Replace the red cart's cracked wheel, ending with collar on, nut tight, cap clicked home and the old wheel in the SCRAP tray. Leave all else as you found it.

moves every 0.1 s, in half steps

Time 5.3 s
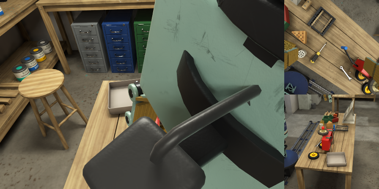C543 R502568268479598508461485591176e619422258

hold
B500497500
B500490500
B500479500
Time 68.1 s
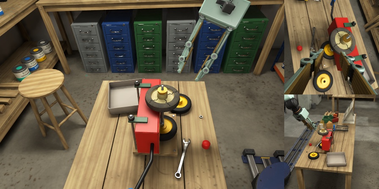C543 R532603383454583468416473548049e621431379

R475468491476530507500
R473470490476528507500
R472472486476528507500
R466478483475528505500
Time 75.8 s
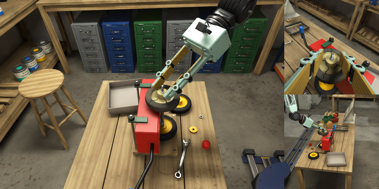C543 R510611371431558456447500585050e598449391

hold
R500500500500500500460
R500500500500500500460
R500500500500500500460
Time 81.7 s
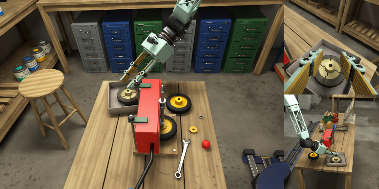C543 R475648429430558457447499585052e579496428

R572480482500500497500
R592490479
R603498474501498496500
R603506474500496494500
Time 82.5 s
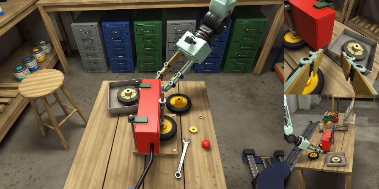C543 R516647419432561460449498586052e594481432

R596520472499496493500
R585522475500496494500
R560522481
R533520487
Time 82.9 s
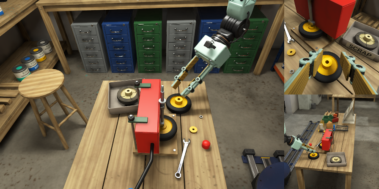C543 R534651414433563461449498586052e600481437

R513512493
R504504499
hold
hold
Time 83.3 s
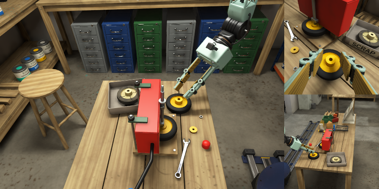C543 R535653413434563460447500585052e600482438

R494512497
R487524493
R485534490
R487532490
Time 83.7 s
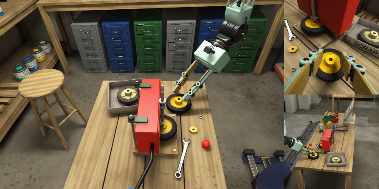C543 R533656412434564459447500585052e596486438

R490524496
R494514497
R499506499
hold
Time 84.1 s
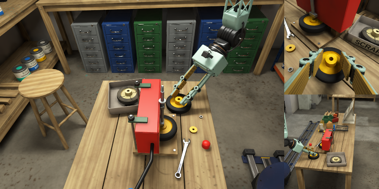C543 R532661411434563459447500585052e594489439

R500500500
R500500500500500500460
R500500500500500500460
R500500500500500500460
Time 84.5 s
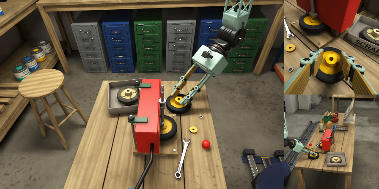C543 R532661411434563459447500585050e594489439

R500500500500500500460
R500500500500500500462
hold
hold
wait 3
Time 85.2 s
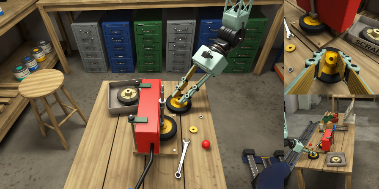C543 R532661411434563459447500585033e594489439

R500484500
R500464500
R500438500
R499418499
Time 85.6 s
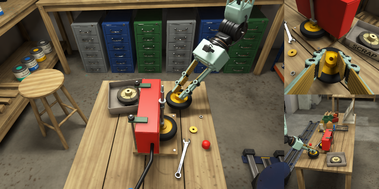C543 R532651411434564460447500585033e597482435

R499404496
R497398494
R493396490
R492396486
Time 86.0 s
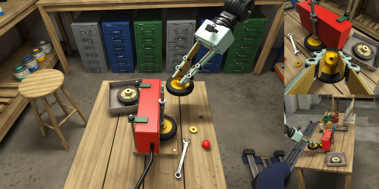C543 R531632410435564460448500585033e606463423

R490396482
R487398479
R485400473
R480404466
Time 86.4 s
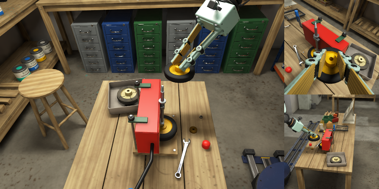C543 R528610405435564460447500585033e616446408

R476410456
R471416447
R464428438
R459440428
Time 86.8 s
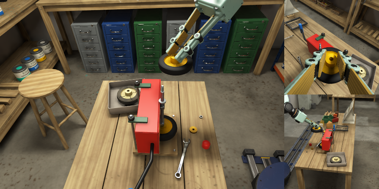C543 R522592394435565460447500585033e623434391

R454462419
R452482415
R454506422
R464522435
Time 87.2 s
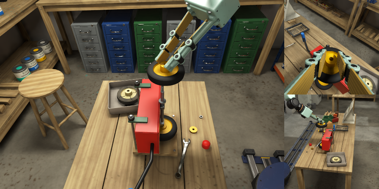C543 R511588375435564460447500585033e620431379

R479528462
R493526484
hold
R500506503
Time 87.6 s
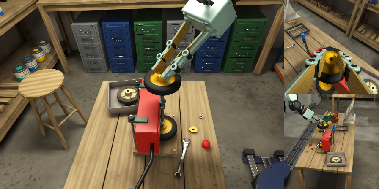C543 R509592371434563459447500585033e614434379

hold
R500500500501500499500
hold
hold
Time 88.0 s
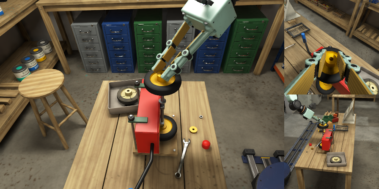C543 R509592371435564459447500585033e614434378

R500514500
R500528500
R499532501499500501500
R501526501
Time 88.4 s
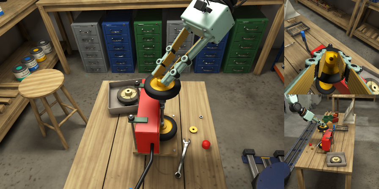C543 R509597371434563459447500585033e611437380

R501520501
R500514500
R501508499
R501508499
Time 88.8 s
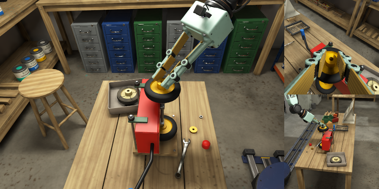C543 R509600371434563459447500585033e608439382

R500506500
hold
hold
hold
R500514500
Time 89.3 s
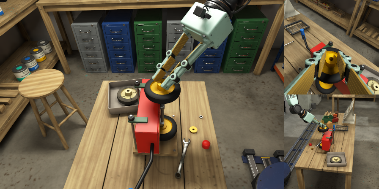C543 R509601371435564459447500585033e607440382

R500530500
R500540500
R500538500
R500530500
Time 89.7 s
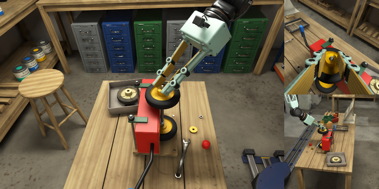C543 R509607371434563459447500585033e602445386

R500520500500500500519
hold
hold
R500500500
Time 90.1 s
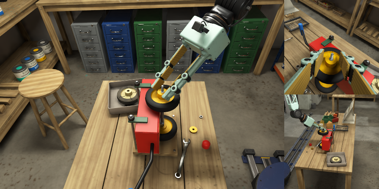C543 R509611371434563459447500585052e600446387

hold
hold
hold
R511484506
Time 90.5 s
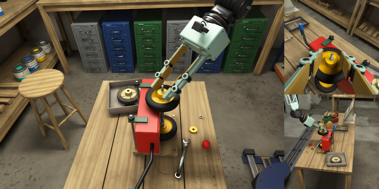C543 R509611371434563459447500585052e600446387

R521468513
R535456519
R541462521
R561486524500498497500
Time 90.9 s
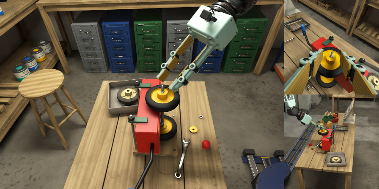C543 R516604375434563459447500585052e609440387

R576514526500496497500
R576548523
R576570517500494497500
R569584513500492497500
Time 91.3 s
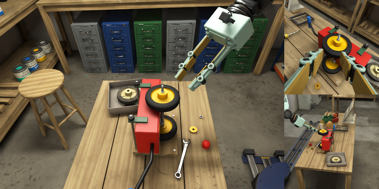C543 R532611380435564458445499584052e611443397

R562592509500494497497
R552596505500496497500
R544602499501494496500
R534604495501494496500
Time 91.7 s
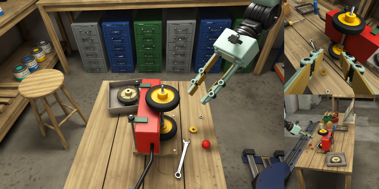C543 R544632381437564456442499582049e601460414

R523606492501494496500
R510602487
R499592484501496496500
R493570484
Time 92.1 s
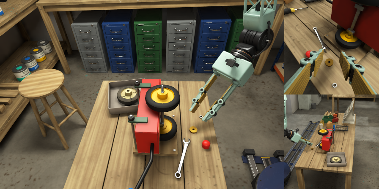C543 R547651379439564454440500580049e588482426

R490544490503500497500
R494520494
hold
hold
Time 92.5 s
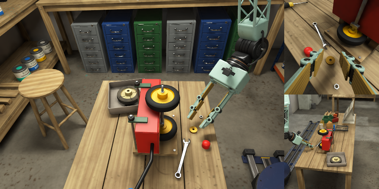C543 R545660377440565454439500579049e583487426

hold
R496512496
R490524493
R486534491
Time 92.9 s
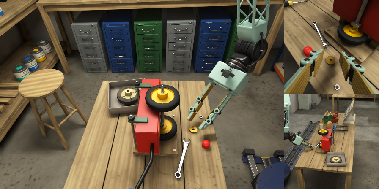C543 R544662376440566454439500579049e581490425

R489530491
R490524493
R494516494
hold
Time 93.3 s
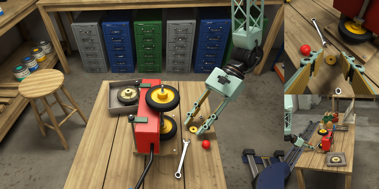C543 R542668374440566454439500579049e577496425

R500500500
hold
R500500500500500500460
R500500500500500500460
R500500500500500500460
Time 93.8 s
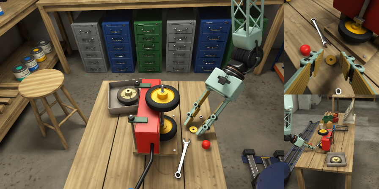C543 R542668374440566454439500579049e577496425

hold
R500500500500500500462
hold
hold
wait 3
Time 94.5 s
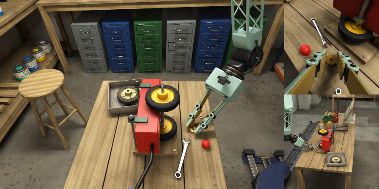C543 R542668374440566454439500579030e577496425

R500484500
R500464500
R500438500
R497420500
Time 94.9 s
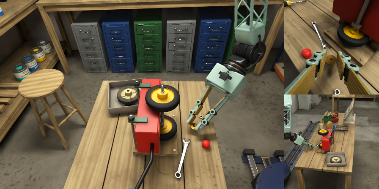C543 R542662374440566454439500580030e580487422

R496406499500502500500
R496400499
R490398499499504501500
R487396499
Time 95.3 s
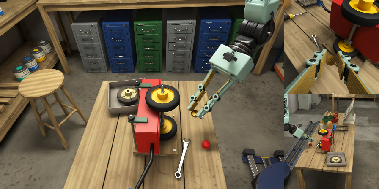C543 R541639374439567456441500581030e593465411

R483398497499502501500
R479398498499504501500
R472400497499504501500
R465402496
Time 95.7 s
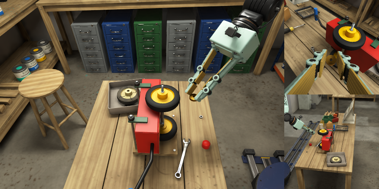C543 R537620374439567458443500582030e608445396

R455408497499504501500
R445414495
R431428492500504503500
R418446491499504504500
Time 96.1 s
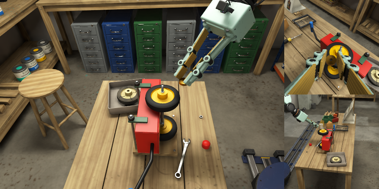C543 R525598373438567459445501584030e617434382

R417476492499504504500
R428502495
R453520495
R480524497
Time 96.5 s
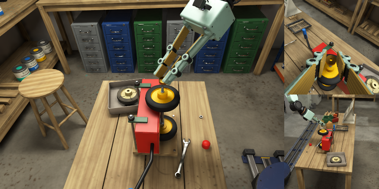C543 R509597371438567459446501584030e611436379

R497516500
hold
R503502500500502500500
R503500500
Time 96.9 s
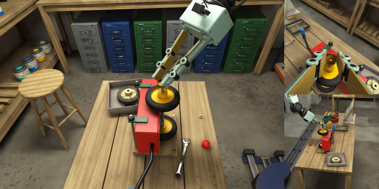C543 R509599371436566460447500585030e610438380

hold
R499504501
R500512500
R500522500
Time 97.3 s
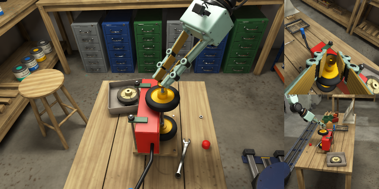C543 R509600371436566460447500585030e609438380

R500530500
R500530500
R500526500
R500518500501500499520
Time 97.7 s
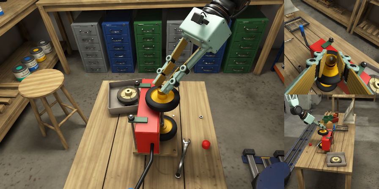C543 R509606371436566460447500585030e604442383

hold
hold
R501500501500500500500
R500502500
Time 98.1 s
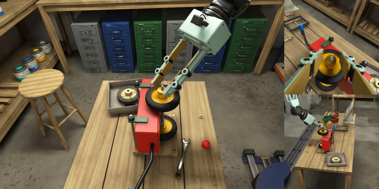C543 R509607371436566460447500585050e604442383

hold
hold
hold
R510484507
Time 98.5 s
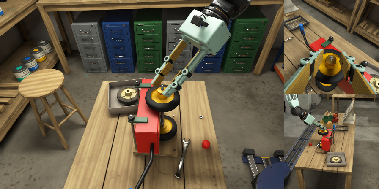C543 R509607371436566460447500585050e603443383

R521466513500500500497
R534450520504498501500
R538450524511494503495
R542462523518486502500
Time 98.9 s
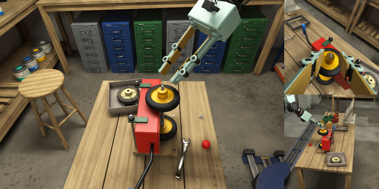C543 R517597376436567462445494583045e614435382

R542478523523478500497
R538498521524472499500
R537510520525470497497
R532520516527472496500
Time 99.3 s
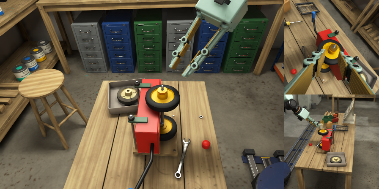C543 R524596380442573463431482570039e621431381

R531528514525470495497
R528532511524470493500
R525534511524470493500
R524534507524468493500
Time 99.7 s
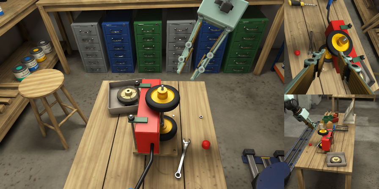C543 R531603383453581465417473549036e620432381

R523534509524468493495
R520536509523468494500
R520534506523468494497
R518536507523468494500
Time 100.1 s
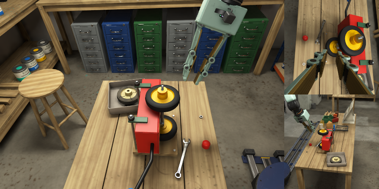C543 R536611385465589470407469519028e617433381

R517536506520468494500
R518536507520468494500
R517536506520468494495
R516534504520468494500
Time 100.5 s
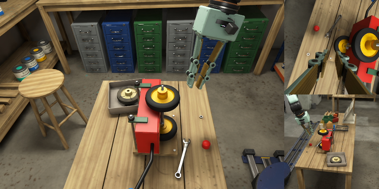C543 R539619386474593475405472491023e612436380

R514536506518466496500
R514538506518466496500
R516536504518466496500
R514536503517466494500
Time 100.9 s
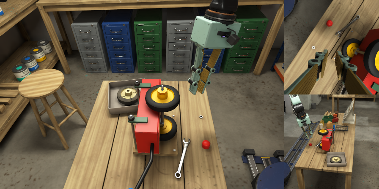C543 R542627387482597482410477463023e606439379

R514536506516466496500
R513538504516464496500
R514536503516464496500
R513536504514464497500
